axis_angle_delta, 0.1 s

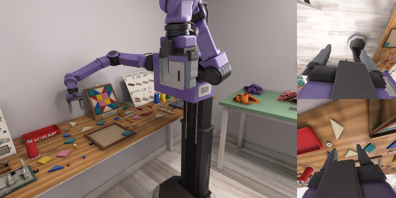R 547 -502 121, -1 1 -100, -100 -5 1, 62. L 450 363 450, 0 0 -100, 0 -100 0, 94. Base. Camera 822 731 577, -55 -77 -33, -80 60 -5

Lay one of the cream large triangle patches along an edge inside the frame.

right position: 2.4 -4.1 -2.6; rotation: -0.74 -0.46 -0.49 0.8
left position: 0.0 0.0 0.0
base: 0.0 0.0 0.0
